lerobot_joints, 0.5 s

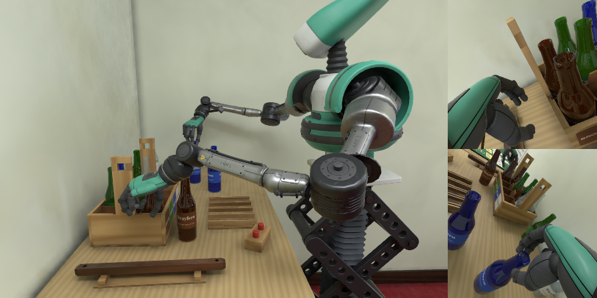R joints 41 63 -18 71 106 -83 -68, 511 -432 969, 8 14 -99, 49 86 17, 28, tips 15 26 124, 24 69 125, 6 69 125, -10 40 66, -21 39 60. L joints 49 49 -50 99 36 -52 50, 611 192 914, 21 -19 -96, -98 -1 -21, 42, tips 15 -18 124, 24 -75 125, 6 -75 126, -10 -40 66, -21 -39 60. Torso joints 275. Base. Camera 418 922 1238, -3 -98 -21, -100 4 -1
{"right_j1.pos": 40.8, "right_j2.pos": 63.4, "right_j3.pos": -18.4, "right_j4.pos": 70.9, "right_j5.pos": 106.0, "right_j6.pos": -82.8, "right_j7.pos": -68.1, "right_grip.pos": 29, "right_thumb_x.pos": 14.9, "right_thumb_y.pos": 26.0, "right_thumb_z.pos": 124.3, "right_index_x.pos": 23.7, "right_index_y.pos": 68.6, "right_index_z.pos": 125.0, "right_middle_x.pos": 6.4, "right_middle_y.pos": 68.6, "right_middle_z.pos": 124.9, "right_ring_x.pos": -9.8, "right_ring_y.pos": 40.4, "right_ring_z.pos": 65.8, "right_little_x.pos": -21.1, "right_little_y.pos": 39.2, "right_little_z.pos": 59.5, "left_j1.pos": 49.1, "left_j2.pos": 48.6, "left_j3.pos": -49.9, "left_j4.pos": 98.9, "left_j5.pos": 35.6, "left_j6.pos": -52.4, "left_j7.pos": 49.5, "left_grip.pos": 44, "left_thumb_x.pos": 14.5, "left_thumb_y.pos": -18.1, "left_thumb_z.pos": 124.0, "left_index_x.pos": 24.0, "left_index_y.pos": -75.0, "left_index_z.pos": 125.1, "left_middle_x.pos": 5.9, "left_middle_y.pos": -75.3, "left_middle_z.pos": 125.5, "left_ring_x.pos": -9.9, "left_ring_y.pos": -39.9, "left_ring_z.pos": 66.1, "left_little_x.pos": -21.2, "left_little_y.pos": -39.3, "left_little_z.pos": 59.8, "t1.pos": 274.8, "forward.pos": 0.0, "left.pos": 0.0, "turn_left.pos": 0.0}

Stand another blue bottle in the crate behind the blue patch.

{"right_j1.pos": 40.5, "right_j2.pos": 63.4, "right_j3.pos": -18.4, "right_j4.pos": 71.0, "right_j5.pos": 106.0, "right_j6.pos": -82.6, "right_j7.pos": -68.2, "right_grip.pos": 6, "right_thumb_x.pos": 17.9, "right_thumb_y.pos": 50.9, "right_thumb_z.pos": 116.3, "right_index_x.pos": 21.8, "right_index_y.pos": 56.7, "right_index_z.pos": 122.1, "right_middle_x.pos": 5.4, "right_middle_y.pos": 56.7, "right_middle_z.pos": 121.0, "right_ring_x.pos": -9.8, "right_ring_y.pos": 40.4, "right_ring_z.pos": 62.8, "right_little_x.pos": -21.1, "right_little_y.pos": 39.2, "right_little_z.pos": 56.5, "left_j1.pos": 49.1, "left_j2.pos": 48.6, "left_j3.pos": -49.9, "left_j4.pos": 98.9, "left_j5.pos": 35.6, "left_j6.pos": -52.4, "left_j7.pos": 49.5, "left_grip.pos": 44, "left_thumb_x.pos": 14.6, "left_thumb_y.pos": -18.4, "left_thumb_z.pos": 124.0, "left_index_x.pos": 24.0, "left_index_y.pos": -75.1, "left_index_z.pos": 125.1, "left_middle_x.pos": 5.9, "left_middle_y.pos": -75.3, "left_middle_z.pos": 125.6, "left_ring_x.pos": -10.0, "left_ring_y.pos": -40.2, "left_ring_z.pos": 65.9, "left_little_x.pos": -21.5, "left_little_y.pos": -39.2, "left_little_z.pos": 59.1, "t1.pos": 274.8, "forward.pos": 0.0, "left.pos": -0.1, "turn_left.pos": 0.0}
